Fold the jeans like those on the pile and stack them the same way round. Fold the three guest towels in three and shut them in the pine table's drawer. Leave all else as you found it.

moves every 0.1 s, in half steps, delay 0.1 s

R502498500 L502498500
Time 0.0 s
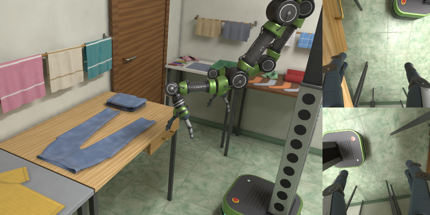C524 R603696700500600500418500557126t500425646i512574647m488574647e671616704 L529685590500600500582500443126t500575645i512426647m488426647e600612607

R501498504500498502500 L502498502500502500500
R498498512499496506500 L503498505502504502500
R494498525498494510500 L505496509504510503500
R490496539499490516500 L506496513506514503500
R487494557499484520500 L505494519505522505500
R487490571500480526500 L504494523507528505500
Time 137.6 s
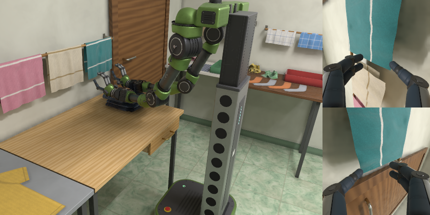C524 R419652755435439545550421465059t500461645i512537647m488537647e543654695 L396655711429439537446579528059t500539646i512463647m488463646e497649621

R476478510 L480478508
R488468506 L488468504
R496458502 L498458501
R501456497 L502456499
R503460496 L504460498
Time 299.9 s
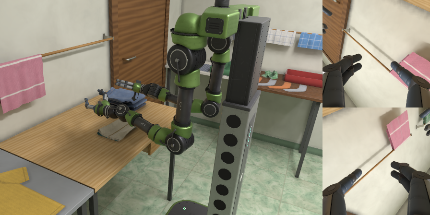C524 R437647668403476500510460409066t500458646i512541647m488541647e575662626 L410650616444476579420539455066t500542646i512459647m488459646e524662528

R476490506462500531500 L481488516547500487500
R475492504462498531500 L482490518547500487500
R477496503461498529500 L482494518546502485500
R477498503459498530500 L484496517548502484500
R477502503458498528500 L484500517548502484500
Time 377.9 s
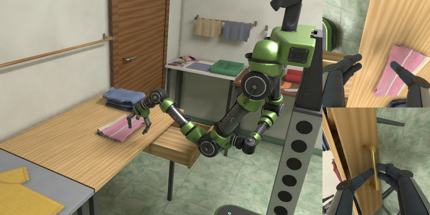C524 R578724617430562536555579472004t500487644i512509644m488509645e677671654 L472684592483598509405481524064t500541646i512460647m488460647e564673542

R522498491
R522498491
R522498491
R520498492
R520498492
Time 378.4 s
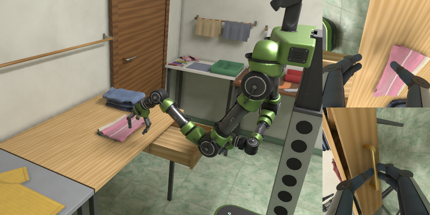C524 R581724615430562536555579472004t500487644i512509644m488509645e674670657 L472684592483598509405481524064t500541646i512460647m488460647e564673542

R520498492
R522498491
R522498491
R522498491
R520498492
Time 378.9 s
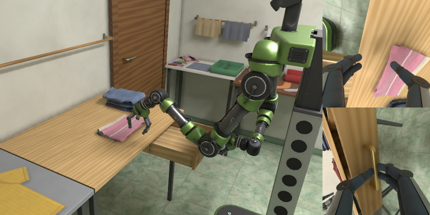C524 R584724614430562536555579472004t500487644i512509644m488508645e670670659 L472684592483598509405481524064t500541646i512460647m488460647e564673542

R520498492
R520498492
R522498491
R522498491
R522498491
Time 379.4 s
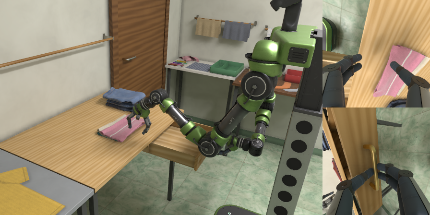C524 R587724613430562536555579472004t500487644i512509644m488508645e666670661 L472684592483598509405481524064t500541646i512460647m488460647e564673542

R520498492
R520498492
R520498492
R520498492
R519498493
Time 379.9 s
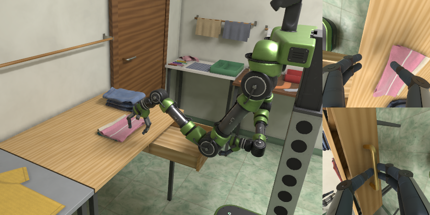C524 R589724611430562536555579472004t500487644i512509644m488508645e662670662 L472684592483598509405481524064t500541646i512460647m488460647e564673542

R515498494
hold
R510498497
hold
hold
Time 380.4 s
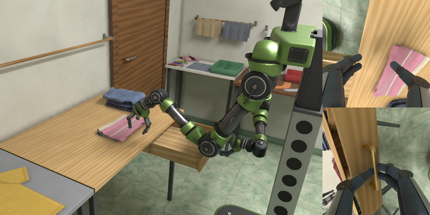C524 R591724610430562536555579472004t500487644i512509644m488508645e660671662 L472684592483598509405481524064t500541646i512460647m488460647e564673542

hold
R502498499
hold
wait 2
R502500499
hold
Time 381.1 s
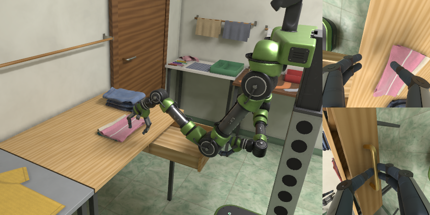C524 R591724610430562536555579472004t500488644i512509644m488509645e660671662 L473684592483598509405481524064t500541646i512460647m488460647e564673542

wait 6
Rt500521489i500488494m500487494
R504498498t500509496i500495498m500494498
R506498499t500499500i500501500m500501500
Rt500498500i500502500m500502500
Rt500497500i500503500m500503500
hold
Rm500502500
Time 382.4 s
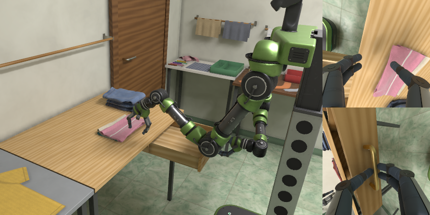C524 R591724610430562536555579472009t500485645i512511645m488511645e660671662 L472684592482598509405481524064t500541646i512460647m488460647e564673542

hold
Rt500498500i500502500m500502500
R501498497499500498500t500495501i500506501m500506501
Rt500497501
R504496498497502495500t500494501i500509502m500509501
R505494497496500493500t500497500i500505501m500505501
R507490496495500491500t500494500i500507501m500507501
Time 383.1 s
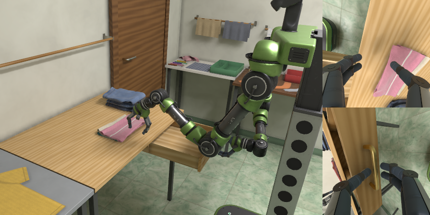C524 R591724610431563536556578471022t500479645i512518646m488518646e660671662 L473684592482598509405481524064t500541646i512460647m488460647e564673542

R509486495494500489500
R509484495494500489500
R509482495494500489500
R509478495494500489500
R508472494494500488500
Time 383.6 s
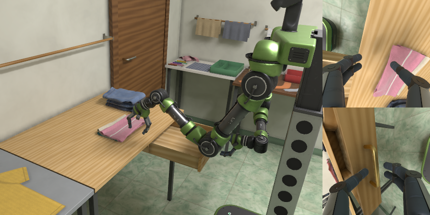C524 R593722610436569533561573469034t500474645i512525647m488525647e661669664 L472684592482598509405481524064t500541646i512460647m488460647e564673542

R506460495492500484500
R502448495489500479500t500498500i500503500m500503500
R495432498487502475500t500489500i500511500m500511500
R486420498486502473500t500481500i500519500m500519500
R468412503484502474500t500480500i500520500m500520500
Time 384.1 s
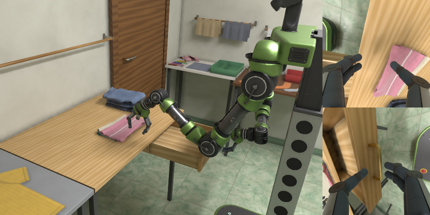C524 R594714609445578529570562464040t500471645i512528647m488528647e666667666 L472684592482598509405481524064t500541646i512460647m488460647e564673542

R448410509484502477500
R426414518485504479500
R410422522486504482500
R396432525488504486500
R389440524492502488500
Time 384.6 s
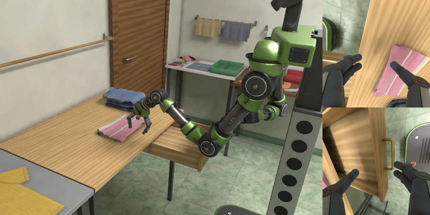C524 R584698610461590521578544456079t500451645i512548647m488548647e681671649 L473684592482598509405481524064t500541646i512460647m488460647e564673542

R384448524493502490500
R381456523495502491500
R381462523495502491500
R380468521495502491500
R381474523494502492500
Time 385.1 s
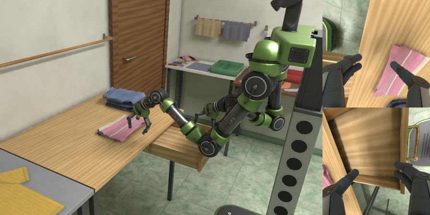C524 R561688615469594517581535453080t500451645i512548647m488548647e665681624 L472684592482598509405481524064t500541646i512460647m488460647e564673542

R380480524494502492500
R380484526495502494500
R381488528496502493500
R381490530497500495500
R381492532497500495500
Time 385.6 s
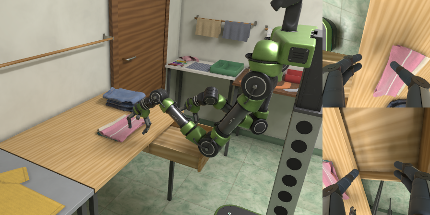C524 R537685620475596513582528450080t500451645i512548647m488548647e638682616 L472684591482598509405481524064t500541646i512460647m488460647e564673542

R384492533495502496500
R387494534495502496500
R393494533497502495500
R401494531
R413496527498500496500
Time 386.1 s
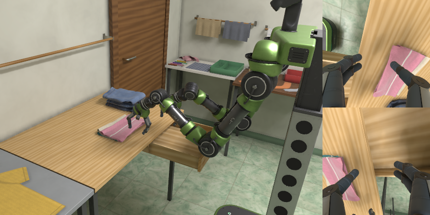C524 R513684626480597511583523449080t500451645i512548647m488548647e615676616 L472684591482598509405481524064t500541646i512460647m488460647e564673542

R424496523
R439496520497500499500
R448496518497502499500
R460498514
R470498511
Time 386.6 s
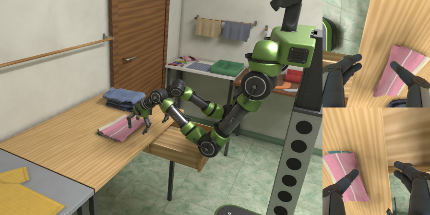C524 R498684631482598510583520448080t500451645i512548647m488548647e601669617 L472684591482598509405481524064t500541646i512460647m488460647e564673542

R483498506500500500500
R493498504
hold
hold
hold
hold
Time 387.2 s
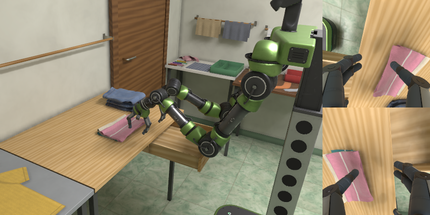C524 R494684632482598509583520448080t500451645i512548647m488548647e597667618 L472684591483598509405481524064t500541646i512460647m488460647e564673542

hold
R504498500
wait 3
R496500505t500503500i500498500m500498500 L494498505t500503500i500498500m500498500
R484502508499500498500t500504500i500497500 L485500510497500499500t500505500i500495500m500495500
R470504516498500496500t500514500i500490500m500490500 L472504519496500497500
R458508519497500495500t500504500i500497500m500497500 L461508525i500497500m500497500
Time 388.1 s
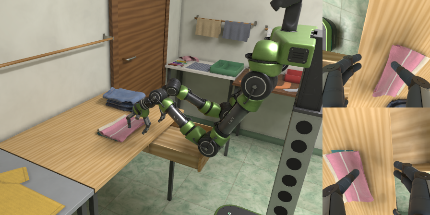C524 R493684633483598509583520448077t500453645i512547647m488547647e597667618 L471684592483598509405481524068t500543646i512458647m488458647e563673542

R448512522497500495500t500498500i500501500m500500499 L455512530497502495500
R447518523497500495500m500503500 L453518531497502495500
R449524524497500495500m500502500 L453522531497502495500
R451528523497498495500i500501500 L454526528497502495500
R456532523495498496500 L457532527497502495500
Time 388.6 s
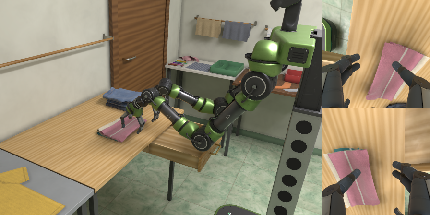C524 R483687637487599507584515448073t500455646i512545647m488545647e588660620 L463687598486599507405485526073t500546646i512455647m488455647e555668547

R457536522495500496500 L460538523497500495500
R463542519497500495500 L464544521497500495500
R469546518497500495500 L468544517497500495500
R478540514 L477540512
R485532510 L484532508
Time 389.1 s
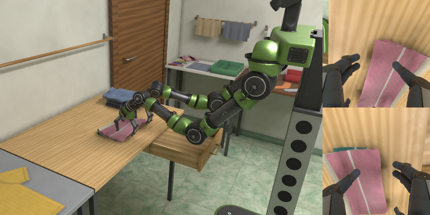C524 R475695641491599505585510448073t500454645i512545647m488545647e580653623 L454695602491599505404490527073t500546646i512455647m488455647e548662551

hold
R498508501500500500500 L498508501500500500500
hold
hold
hold
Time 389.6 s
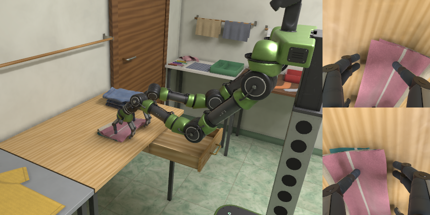C524 R473699642492600504585509448073t500454645i512545647m488545647e578651624 L452699603492600504404491527073t500546646i512455647m488455647e547660552

hold
R503500501
R503502501 L501502502
R503504501 L501506502
R503506501 L501508502
R503506501 L502508499
R502508499 L502508499
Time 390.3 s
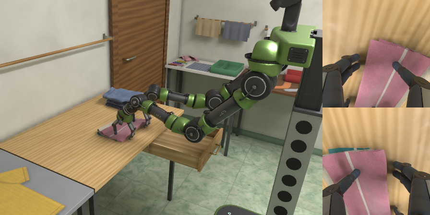C524 R473700642492600504585509448073t500454645i512545647m488545647e578651624 L452700603492600504404491527073t500546646i512455647m488455647e547660552

R502506499 L502510499
R502504499 L502510499
R501504502 L502510499
R501506502
Rt500499500
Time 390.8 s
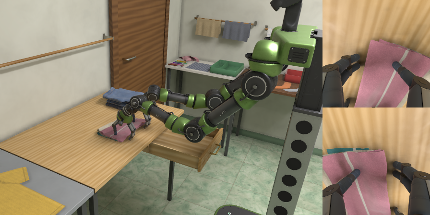C524 R472701642492600504585509448073t500454645i512545647m488545647e578650624 L452701603492600504404491527074t500546646i512455646m488455647e546660552

hold
hold
R501506502t500503500i500498500m500498500 L500508500t500498500i500503500m500502500
R499508503498500501500t500511500i500492500m500492500 L498508501500500500500t500490499i500508500m500508500
R497508504497500499500t500518498i500486499m500486499 L496508502499500498500t500483498i500514499m500514499
R496508505t500528494i500477497m500477497 L495508503t500473494i500523497m500522497
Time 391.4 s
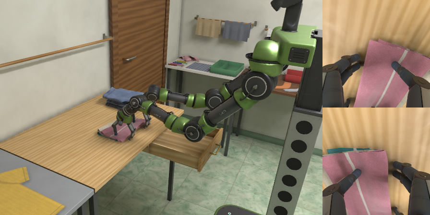C524 R472701642493600504585508448066t500459646i512543646m488542647e578650624 L452702603493600504404492527066t500541645i512457646m488458646e546660552

R496506505498500496500t500521495 L495506503498500496500t500479496i500519498
R496506505t500491502i500504501m500505501 L496506502t500508502i500495501m500495501
Rt500480504i500512502m500512502 L498504501t500518504m500487502
Rt500476504i500514502m500514502 Lt500522504i500487502m500486502
Rt500482502i500506501m500506501 Lt500517502i500495501m500495501
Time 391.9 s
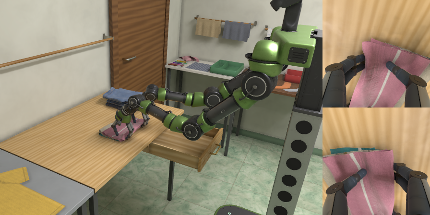C524 R471702643494600503585507448052t500466645i512535646m488535646e576647624 L450702604494600503404493527052t500534645i512465646m488465646e544658553

Rt500488501i500504501m500502500 Lt500512501
Rm500501500
Rt500497500 Lt500504500i500499500m500501500
Rt500499500 L502508499499500498500t500501500
Rt500501500i500502500 Lt500499500
Rt500503500i500501500m500499500 Lt500498500
Rt500504500 Lt500497500m500502500
Rt500505500m500499500 Lt500496501
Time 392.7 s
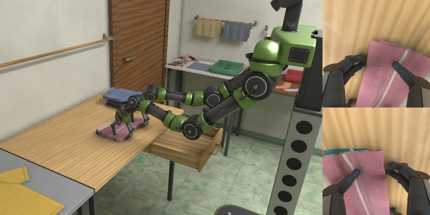C524 R471702643494600503585507448066t500455646i512539646m488538647e575647625 L450702604494600503404493527066t500545646i512462646m488461647e544658553

Rt500505500 L502508499t500495501
Rt500506500 Lt500494501m500502500
Rt500506500i500500501 Lt500494500
Rt500506500i500499501 Lt500493500
Rt500506500 Lt500493499m500499500
hold
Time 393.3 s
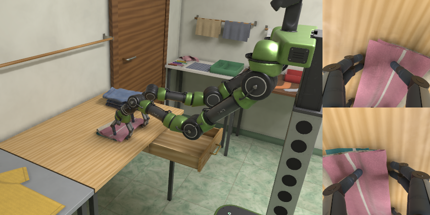C524 R470702643494600503585507448061t500460646i512539647m488538647e575647625 L450702604493600503404493527061t500541646i512462646m488463647e544658553

Ri500498500 Lt500494499i500501501
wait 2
Ri500498500
Rt500504500i500496500m500497500 Li500503500m500503500
R504508503t500506499m500496500 L502508499t500494499i500505499m500505499
R502508504t500513498i500490499m500491499 L499510498500500500500t500487498i500510499m500510499
R501508506500502500500t500521495i500483497m500484497 L497508499t500477495i500518497m500517497
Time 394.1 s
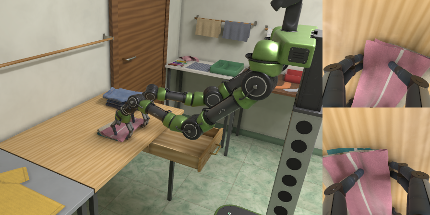C524 R471702643494600503585507448056t500463645i512537647m488536647e575647625 L450702604494600503404493527055t500536645i512463647m488464646e544657553

R498508505501502502500t500525493i500480496m500481496 L497508499501500502500t500471491i500522495m500521495
R498506505t500524492i500481495m500481495 L497506499501500502500i500519495m500518495
R500504504502500504500t500515495i500487497m500487497 L497504499502500504500t500488497i500511498m500512498
R498504505503500505500t500504500i500495500m500494499 L494502501503500505500t500499502i500505500m500505500
R498504505504500507500t500492505i500503503m500502502 L494504501503500505500t500508505i500498502m500498502
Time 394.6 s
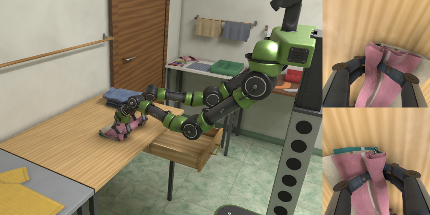C524 R470702644493600503584508447010t500490638i512517643m488517643e575646625 L449702604492600504404492527010t500510638i512483643m488482643e544658553

R497504506504500507500t500486506i500507503m500507503 L494506501504500507500t500515506i500493502m500494502
R497506506505500509500t500488506i500505503m500505503 L494506501505500509500t500513506i500495502m500496502
R497506506506500511500t500489505m500504502 L496506500506500512500t500512505i500496502m500497502
R498508505506500512500t500496503i500499501m500499501 L496508500506500512500t500504503i500500501m500501501
R498508505508500516500t500507498i500494499m500493498 L496508500507500514500t500493498i500505499m500506499
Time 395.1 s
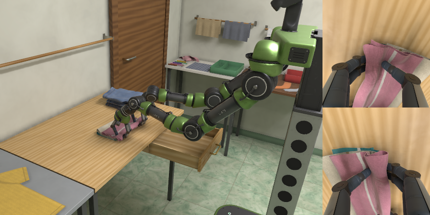C524 R468702645487599506584515447027t500478645i512523646m488523647e577648624 L447702605486599507405485527027t500522645i512478646m488477646e545659552

R497508506509500518500t500519493i500486496m500485496 L494510501508500516500t500481492i500514496m500515495
R497508506510500520500t500527487i500480493m500479492 L494508501510500520500t500472487i500521493m500521492
R497504504511500521500t500524488i500482493m500481493 L496504500511500521500i500518494m500518493
R500504504514500522500t500518491i500483493m500483493 L497502499513500525500m500516494
R500506504515500524500i500484494 L497502499514500527500i500516494m500517494
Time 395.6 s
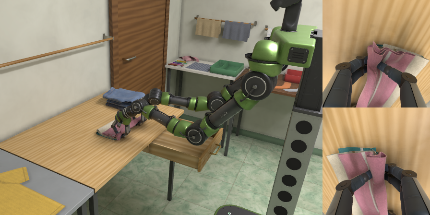C524 R467702646475596512581527449005t500492640i512514644m488514644e582654623 L446702605475596512407473525006t500509640i512486644m488485644e549663549

R498506505514500527500m500483493 L496504500514500527500t500484493
R498506505515500528500 L495506498515500528500
R501506506512500523500 L496506497512500523500i500516494m500517493
R501506506509500518500 L499506498509500518500t500483491m500518492
Ri500485494 Li500516493
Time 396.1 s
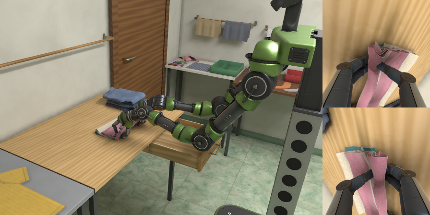C524 R466702646459589521575546452004t500492640i512512644m488513644e588660621 L445702606459589521413455522005t500508641i512488644m488486645e556669545

Li500516493
Rt500517492i500485494
R502508504
R502508504
hold
Rm500483493
hold
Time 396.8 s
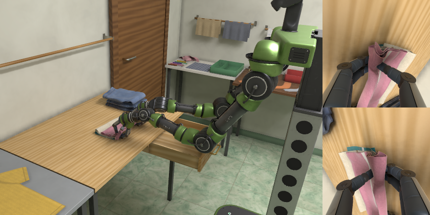C524 R466702646455586522573550453004t500491641i512512644m488512644e590662621 L444702606455586523416451521005t500509641i512488644m488486645e558670545

hold
Ri500484494
R502504504 L499502498
R500498504 L497496499
R498490505501500497500t500518491 L496488500499500498500
R497478506 L496476500
R497468506 L494466501i500517493
R498460505499500498500m500482493 L496458500
R500458504 L496456500499500498500t500483491m500518492
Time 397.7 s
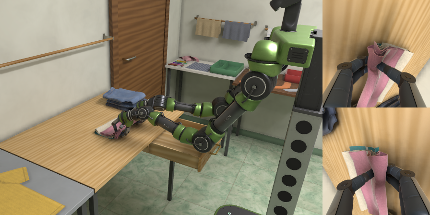C524 R464699647456587523573549453003t500492641i512512645m488513645e589661621 L443699606456587523415452521004t500508641i512487645m488486645e557669545

R498458505501500497500i500483493m500482492 L497458499
R498462505501500497500t500518491 L496462500
R498466505 L496466500
R500474504m500482492 L497472499
Ri500483492 L499482498
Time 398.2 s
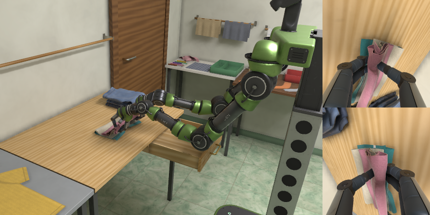C524 R464692647458588522574548453003t500492641i512512645m488512645e587659621 L443692607457588522415453521004t500508641i512487645m488486645e555668546

hold
hold
hold
hold
R502484504 L501484497
R502468504500502500500 L501468497
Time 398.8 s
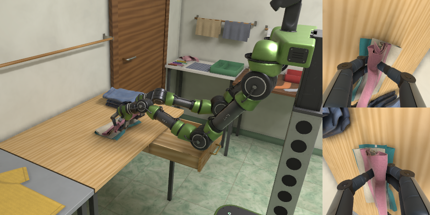C524 R464691647458588522574548453003t500492641i512512645m488512645e587659622 L442690607457588522414453522004t500508641i512487645m488486645e554667547

R502448504498502501500 L502450499
R504436503498504501500 L502436499499500498500
R503428501 L502428499
R503424501498504501500 L502424499
R502422499 L504424498
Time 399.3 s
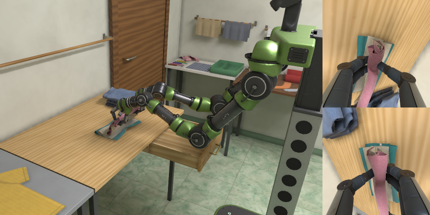C524 R463680647458588522573548452003t500492641i512512645m488512645e585658622 L442680607458588522414453522004t500508641i512487645m488486645e552666548

R502424499498502501500 L504424500498500501500
R502434499498502501500 L503432501
R503446501 L503444501
R503464501 L503464501
hold
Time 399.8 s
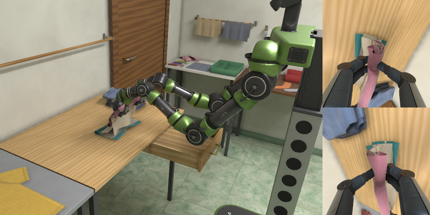C524 R463667647458588522572547450003t500492641i512512645m488512645e582655622 L443667607458588521414453522004t500508641i512487645m488486645e549663550

hold
hold
hold
hold
hold
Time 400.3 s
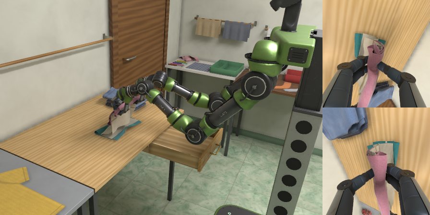C524 R463666647458588522572547450003t500492641i512512645m488512645e581654622 L443666607458588521414453522004t500508641i512487645m488486645e548662550

hold
hold
hold
hold
hold
